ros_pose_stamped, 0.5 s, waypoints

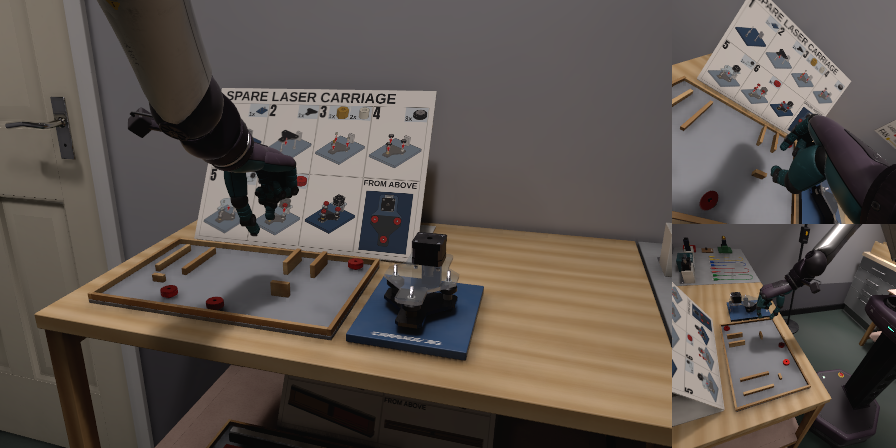R 600 -39 128, 20 1 -98, 98 6 20, 15, tips 15 25 124, 15 68 125, 7 44 74, -10 40 66, -21 39 60. Camera -26 -503 388, 83 46 -33, 48 -88 -2
pose: {position: {x: 0.6002, y: -0.0393, z: 0.1275}, orientation: {x: 0.683, y: 0.724, z: 0.072, w: 0.067}}
gripper: {position: 0.0154}
thumb: {thumb_x: 0.0154, thumb_y: 0.0252, thumb_z: 0.1236}
index: {index_x: 0.0154, index_y: 0.0676, index_z: 0.1251}
middle: {middle_x: 0.0066, middle_y: 0.0437, middle_z: 0.0739}
ring: {ring_x: -0.0100, ring_y: 0.0402, ring_z: 0.0658}
little: {little_x: -0.0215, little_y: 0.0391, little_z: 0.0597}

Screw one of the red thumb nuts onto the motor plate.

pose: {position: {x: 0.5385, y: 0.0884, z: 0.0711}, orientation: {x: 0.699, y: 0.715, z: 0.003, w: 0.003}}
gripper: {position: 0.0196}
thumb: {thumb_x: 0.0154, thumb_y: 0.0223, thumb_z: 0.1241}
index: {index_x: 0.0149, index_y: 0.0708, index_z: 0.1255}
middle: {middle_x: 0.0066, middle_y: 0.0437, middle_z: 0.0744}
ring: {ring_x: -0.0100, ring_y: 0.0402, ring_z: 0.0662}
little: {little_x: -0.0213, little_y: 0.0391, little_z: 0.0600}
